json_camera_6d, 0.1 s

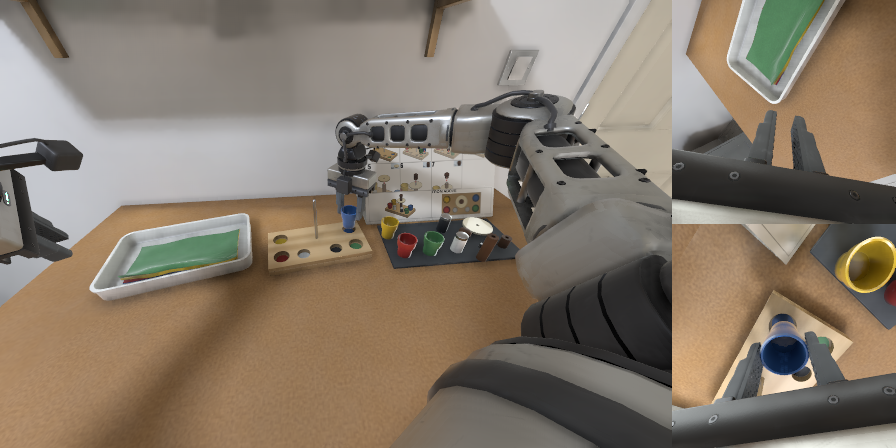R 38 -33 607, 0 79 61, 85 32 -42, 46. L -389 29 310, -29 44 85, 50 83 -25, 18. Base. Head -35 38. Camera 433, 0 -79 -61
{"right": {"position": [0.038, -0.033, 0.607], "rotation": [0.531, -0.519, 0.670, 0.847, 0.324, -0.421], "gripper": 0.046}, "left": {"position": [-0.389, 0.029, 0.310], "rotation": [0.814, -0.356, 0.458, 0.503, 0.826, -0.252], "gripper": 0.018}, "base": [0.000, 0.000, 0.000], "head": [-0.619, 0.658]}

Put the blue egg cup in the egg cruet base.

{"right": {"position": [0.038, -0.031, 0.609], "rotation": [0.531, -0.519, 0.670, 0.847, 0.325, -0.420], "gripper": 0.043}, "left": {"position": [-0.389, 0.029, 0.310], "rotation": [0.814, -0.356, 0.458, 0.503, 0.826, -0.252], "gripper": 0.018}, "base": [0.000, 0.000, 0.001], "head": [-0.618, 0.658]}
